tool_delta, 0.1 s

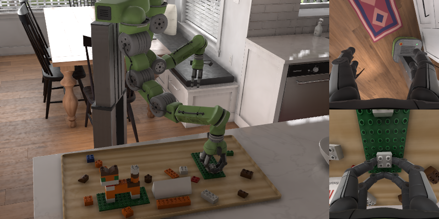R 236 946 1298, 1 100 0, 97 -1 23, 24, tips 18 -19 146, 18 21 146, -18 5 140, -18 -5 140. L 231 909 2174, 0 100 0, -20 0 -98, 126, tips 18 74 147, 18 -74 147, -18 -74 147, -18 74 147. Base. Camera 982, 1 46 89, 100 -3 0

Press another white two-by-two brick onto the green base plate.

R501500508500500500485t500536480i500451468m500471480r500529480 L500500500500500500500
